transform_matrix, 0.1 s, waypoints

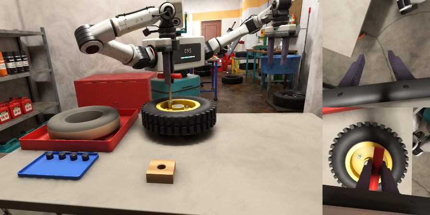R 304 -254 1050, 0 0 -100, -47 89 0, 21. L 468 282 1078, 0 0 -100, -97 25 0, 62. Base. Camera 970 -781 1197, -78 56 -29, 60 80 -6
right matrix: -0.885 -0.465 0.000 0.304 -0.465 0.885 0.002 -0.254 0.000 0.002 -1.000 1.050; gripper: 0.021
left matrix: -0.246 -0.969 -0.002 0.468 -0.969 0.246 0.001 0.282 0.000 0.002 -1.000 1.078; gripper: 0.062
base: 0.000 0.000 0.000

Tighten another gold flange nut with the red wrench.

right matrix: -0.563 -0.827 -0.001 0.304 -0.827 0.563 -0.003 -0.253 0.003 -0.001 -1.000 1.050; gripper: 0.000
left matrix: -0.256 -0.967 0.000 0.468 -0.967 0.256 0.000 0.283 0.000 0.000 -1.000 1.078
